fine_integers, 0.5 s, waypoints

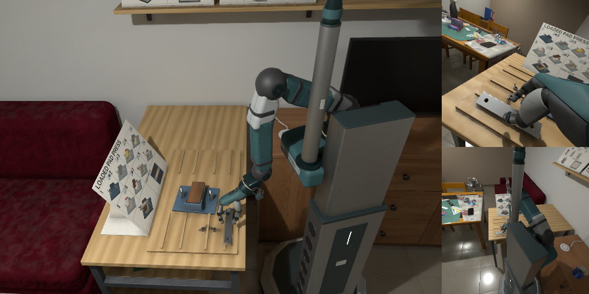R -30 457 55, -33 16 -93, 28 96 7, 16, tips 15 25 125, 16 69 126, 7 43 75. Base. Camera -855 638 1099, 76 -15 -63, -23 -97 -4
-2961,45683,5475,-3832,-27543,-1660,1611,1522,2490,12459,1573,6868,12554,652,4334,7471,0,0,0

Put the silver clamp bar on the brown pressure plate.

-2998,45159,3356,-4115,-27684,-699,2432,1528,1946,12447,1524,7420,12553,650,4328,7474,-1,0,-2
